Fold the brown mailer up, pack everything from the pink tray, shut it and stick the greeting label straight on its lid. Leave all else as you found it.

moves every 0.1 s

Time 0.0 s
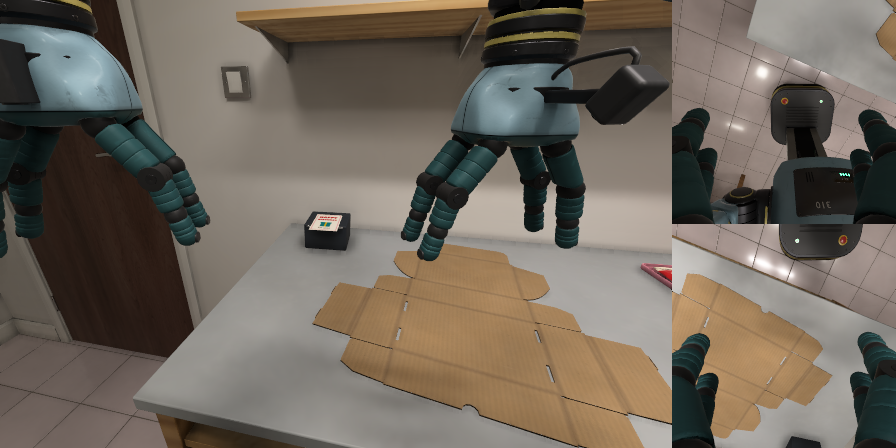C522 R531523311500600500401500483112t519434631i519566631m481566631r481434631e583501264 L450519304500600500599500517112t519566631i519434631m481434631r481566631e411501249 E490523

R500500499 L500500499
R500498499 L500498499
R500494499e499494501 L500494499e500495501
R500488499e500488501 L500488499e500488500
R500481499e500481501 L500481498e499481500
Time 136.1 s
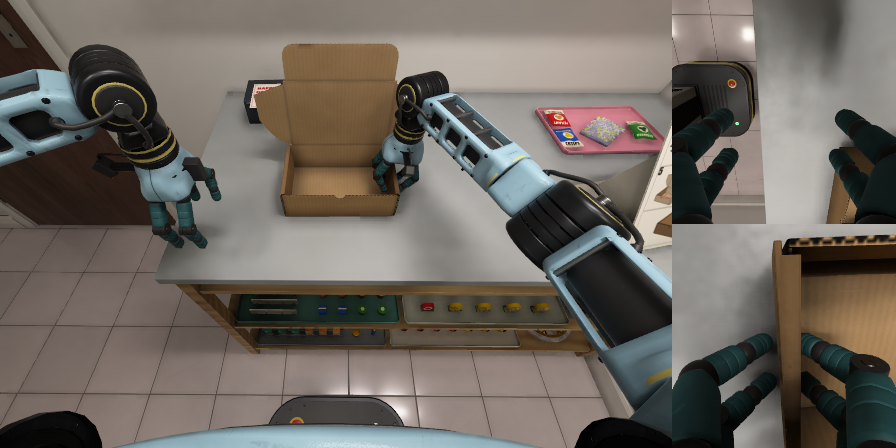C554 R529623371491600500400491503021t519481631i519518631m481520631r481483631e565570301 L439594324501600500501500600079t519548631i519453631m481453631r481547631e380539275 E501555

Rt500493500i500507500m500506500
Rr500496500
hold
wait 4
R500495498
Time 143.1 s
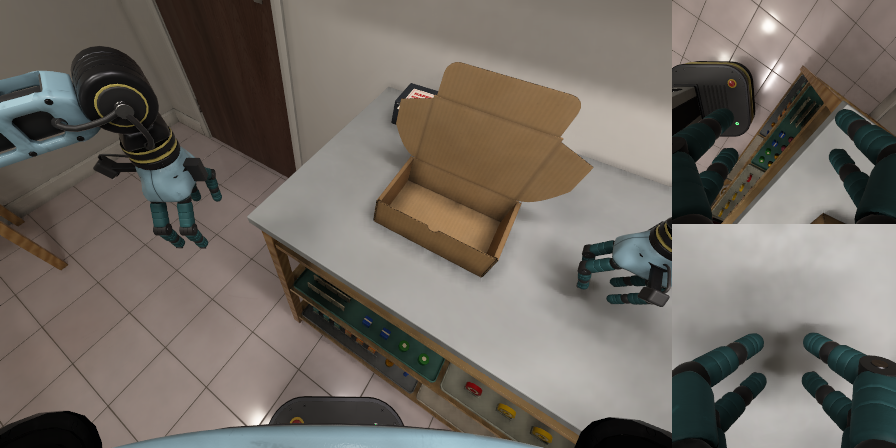C554 R613616304503600504418500557030t519477631i519523631m481523631r481477631e622529233 L439594325501600500501500600079t519548631i519453631m481453631r481547631e380539276 E501555

R505499476499505501500 B501493521
R504499477500505500500 B501493520
R504499477500505500500 B502493520
R504500478500505500500 B502494519
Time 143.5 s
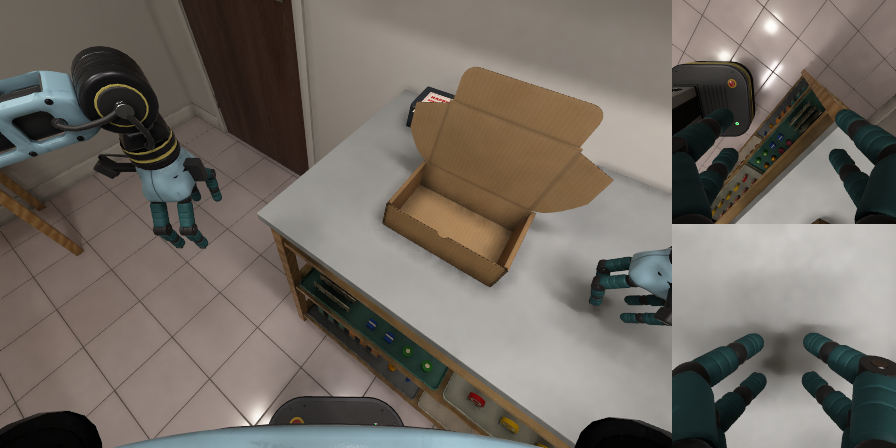C554 R615616296502600503422500562030t519477631i519523631m481523631r481477631e619523228 L439594325501600500501500600079t519548631i519453631m481453631r481547631e380539276 E501555

R503500479500505500500 B501494518
R502499479500504500500 B501494517
R502499480500504500500 B501494516
R502499481499504500500 B501495515
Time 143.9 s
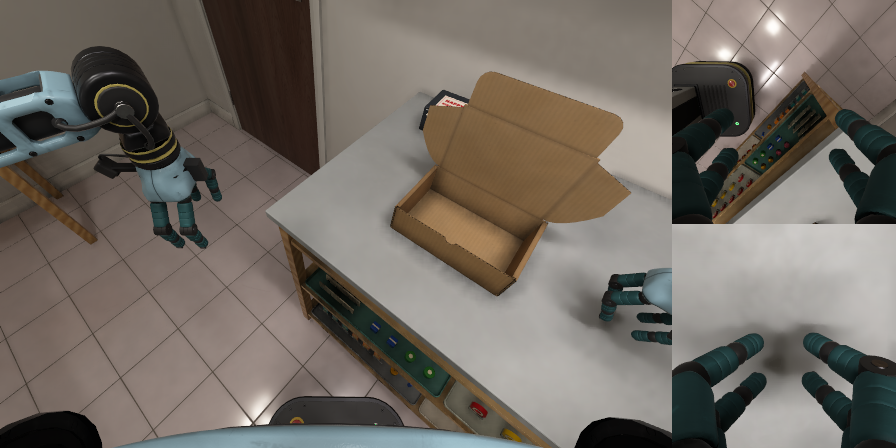C554 R616616289502600503425500566030t519477631i519523631m481523631r481477631e616518224 L439594325501600500501500600079t519548631i519453631m481453631r481547631e380539276 E501555

R502500483499504500500 B501495514
R501499484500503500500 B501495513
R501499485500503500500 B501496513
R501499486500503500500 B501496512
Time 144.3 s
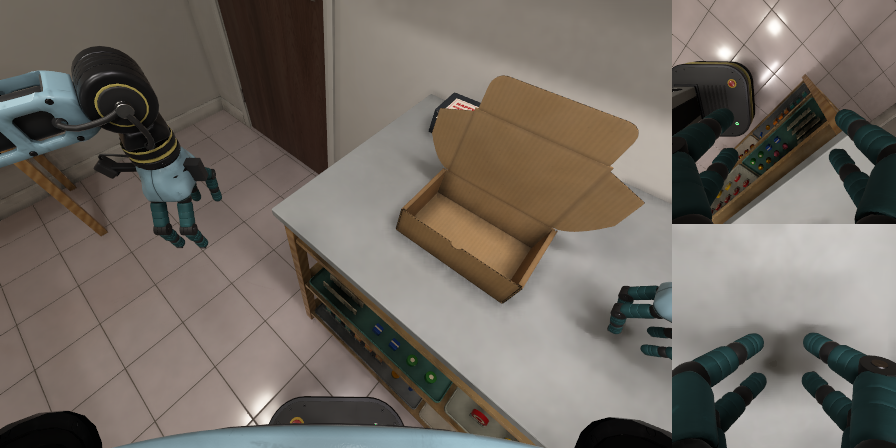C554 R616616284503600503428500569030t519477631i519523631m481523631r481477631e614515221 L439594325501600500501500600079t519548631i519453631m481453631r481547631e380539276 E501555

R500499487 B500497510
R500499489500502500500 B500497508
R500500490500502500500 B501497508
R500500491500502500500 B501497507
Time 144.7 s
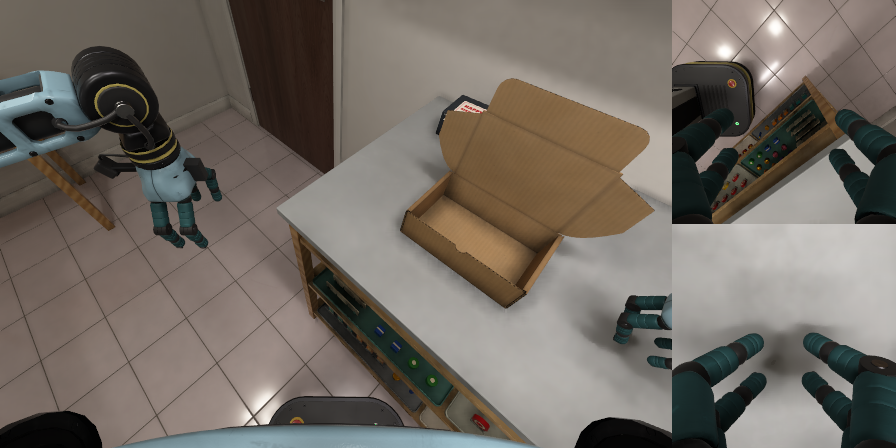C554 R616616280503600503430500571030t519477631i519523631m481523631r481477631e612513219 L439594325501600500501500600079t519548631i519453631m481453631r481547631e380539276 E501555

R500500493 B500498506
R500499494500501500500 B500499504
R500499495500501500500 B500499503
R500499496
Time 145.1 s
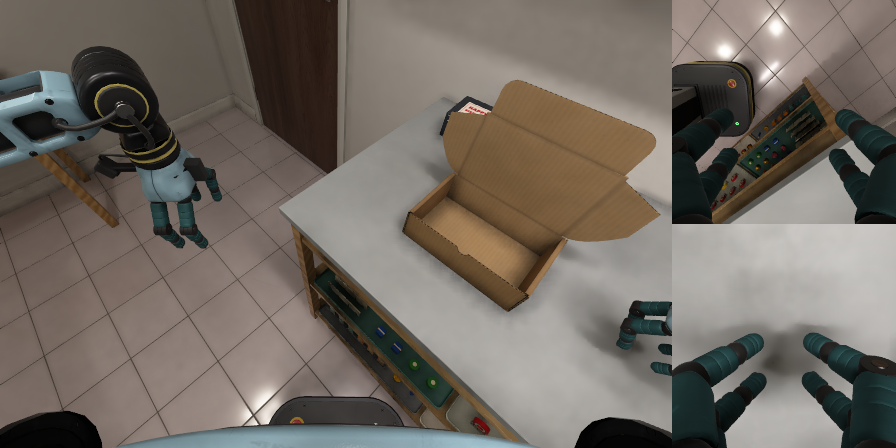C554 R617616278503600503431500572030t519477631i519523631m481523631r481477631e611512218 L439594325501600500501500600079t519548631i519453631m481453631r481547631e380539276 E501555

hold
hold
hold
R523499499499500499500t500504500i500495500m500494500r500504500
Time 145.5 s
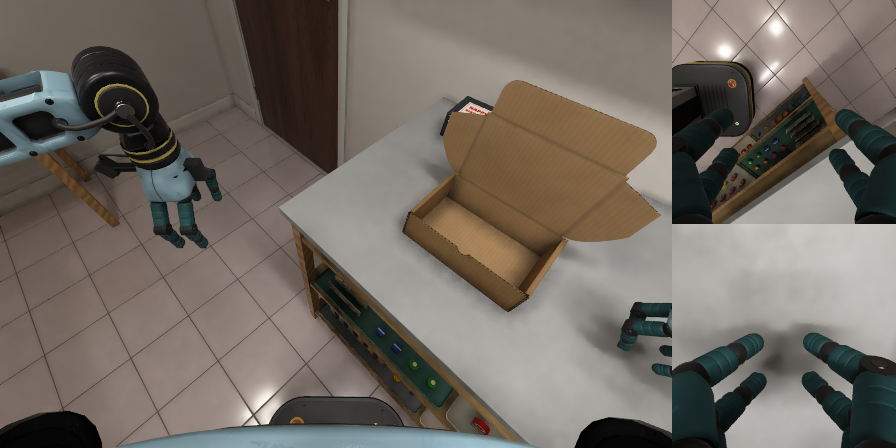C554 R617616278503600503431500572030t519477631i519523631m481523631r481477631e611511218 L439594325501600500501500600079t519548631i519453631m481453631r481547631e380539276 E501555

R547498498498499497500
R567498497498499496500t500504500i500495500r500504500
R572497497498499496500t500501500i500498499m500498499r500501500
R574497497497499496500t500506499i500491497m500490497r500509498
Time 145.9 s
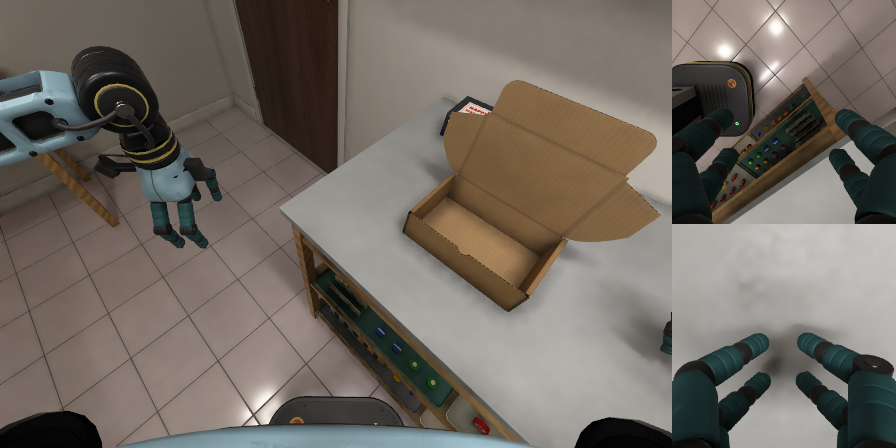C554 R635616277505600500430503572021t519481631i519518631m481518631r481481631e613514219 L439594325501600500501500600079t519548631i519453631m481453631r481547631e380539276 E501555

R573497497497499495500t500502500i500499500m500499500r500502500e513521510
R571498495497500495500t500504499i500492498m500492498r500507498
R568499492497500495500t500499501i500503501m500504501r500498501
R563500485497500495500i500503501
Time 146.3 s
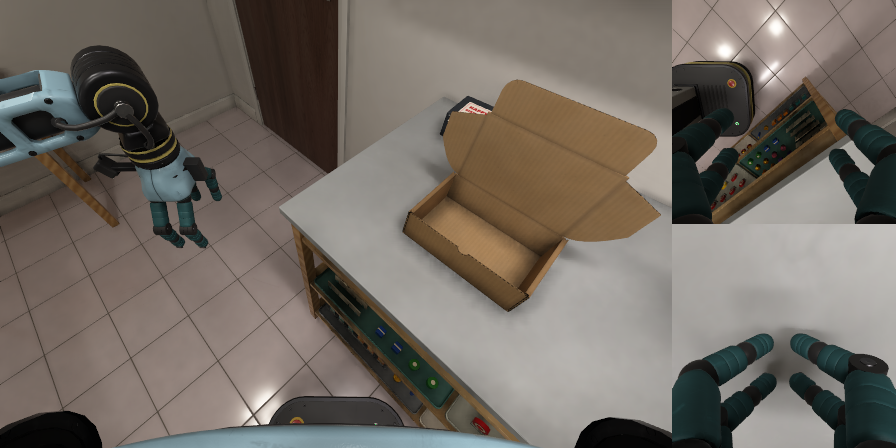C554 R659615276509600497430509571012t519484630i519513630m481512630r481486630e617521223 L439594325501600500501500600079t519548631i519453631m481453631r481547631e380539276 E501555

R556502479
R551504474498500496500
R549504472498500496500
R549504472497500495500
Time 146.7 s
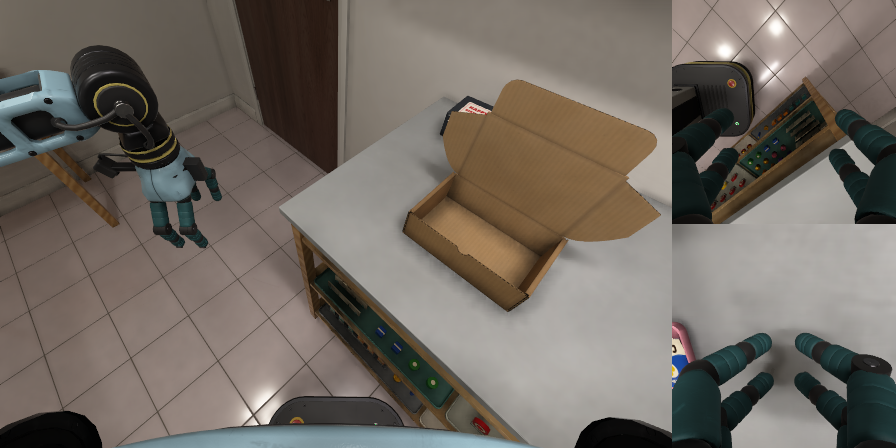C554 R678616269512599494430512570017t519483631i519517631m481517631r481483631e620527226 L439594325501600500501500600079t519548631i519453631m481453631r481547631e380539276 E501555

R549505472497500496500
R549505472497500496500
R546505473497500496500
R533502481
